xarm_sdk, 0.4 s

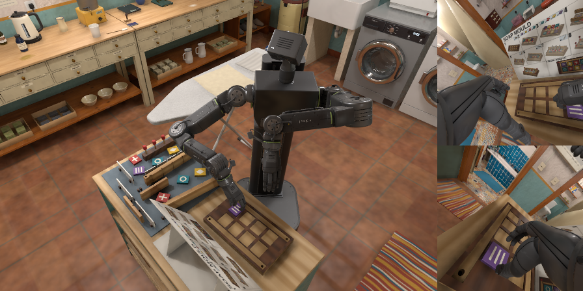R 474 -195 903, 0 2 -100, 69 72 2, 47, tips 13 9 105, 20 68 106, 5 68 106, -8 36 47, -18 35 43. L 489 -91 1093, 0 0 -100, -100 0 0, 81, tips 13 10 103, 18 -89 104, 3 -90 105, -11 -90 102, -24 -88 86. Base. Camera 1194 -193 1936, -72 -7 -70, -8 100 -2
right.set_servo_cartesian([474.0, -195.3, 903.3, 179.1, -0.5, 136.2])
right.set_gripper_position(494)
right.move_thumb(12.8, 8.6, 104.6)
right.move_index(20.0, 68.0, 105.6)
right.move_middle(5.5, 68.1, 105.6)
right.move_ring(-8.2, 35.7, 46.9)
right.move_little(-18.3, 34.7, 42.6)
left.set_servo_cartesian([488.6, -91.4, 1092.9, 179.9, 0.1, -89.9])
left.set_gripper_position(850)
left.move_thumb(12.6, 10.3, 103.3)
left.move_index(17.8, -89.0, 104.3)
left.move_middle(3.3, -89.5, 105.3)
left.move_ring(-10.6, -90.1, 102.1)
left.move_little(-23.6, -87.9, 85.7)
base.move(0.0, 0.0, 0.0)

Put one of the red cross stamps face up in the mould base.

right.set_servo_cartesian([442.0, -257.9, 984.5, 179.0, -0.6, 121.4])
right.set_gripper_position(596)
right.move_thumb(12.8, 4.6, 104.6)
right.move_index(20.0, 73.3, 105.6)
right.move_middle(5.4, 73.4, 105.6)
right.move_ring(-8.1, 35.3, 53.0)
right.move_little(-18.4, 33.4, 47.1)
left.set_servo_cartesian([488.3, -91.2, 1093.0, 179.9, 0.1, -89.9])
base.move(0.1, -0.1, 0.0)
